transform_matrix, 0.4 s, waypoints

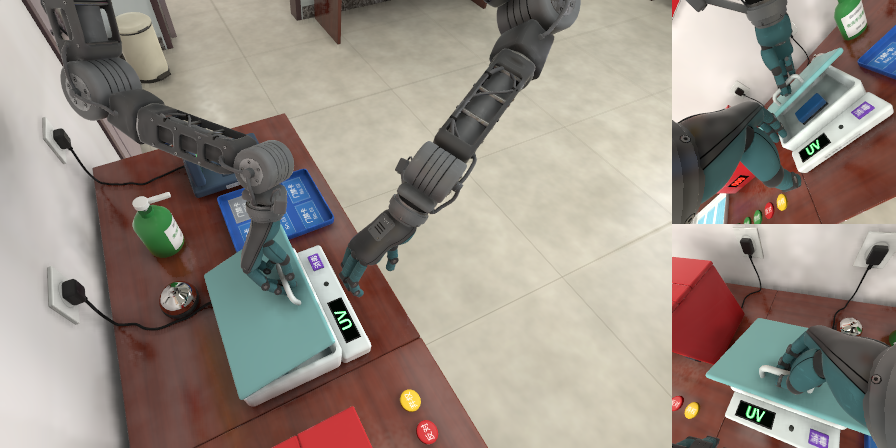R 455 85 181, 28 56 -78, 40 -81 -44, 0, tips 15 41 124, 23 56 125, 6 49 124, -10 43 57. L 436 238 192, 19 9 -98, -43 90 0, 62, tips 15 -8 125, 21 -85 125, 4 -85 126, -13 -86 122. Base. Camera 771 172 809, -58 0 -81, -1 100 1
right matrix: 0.873 0.398 0.281 0.455 0.189 -0.807 0.559 0.085 0.449 -0.435 -0.780 0.181; gripper: 0.000; thumb: 0.015 0.041 0.124; index: 0.023 0.056 0.125; middle: 0.006 0.049 0.124; ring: -0.010 0.043 0.057
left matrix: -0.880 -0.435 0.192 0.436 -0.425 0.900 0.093 0.238 -0.213 0.000 -0.977 0.192; gripper: 0.062; thumb: 0.015 -0.008 0.125; index: 0.021 -0.085 0.125; middle: 0.004 -0.085 0.126; ring: -0.013 -0.086 0.122
base: 0.000 0.000 0.000

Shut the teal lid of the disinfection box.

right matrix: 0.859 0.411 0.306 0.445 0.219 -0.834 0.506 0.105 0.464 -0.367 -0.806 0.133; thumb: 0.016 0.048 0.122; index: 0.023 0.055 0.124; middle: 0.006 0.047 0.123; ring: -0.010 0.043 0.056
left matrix: -0.880 -0.435 0.191 0.428 -0.425 0.900 0.093 0.278 -0.212 0.001 -0.977 0.193; middle: 0.004 -0.086 0.126
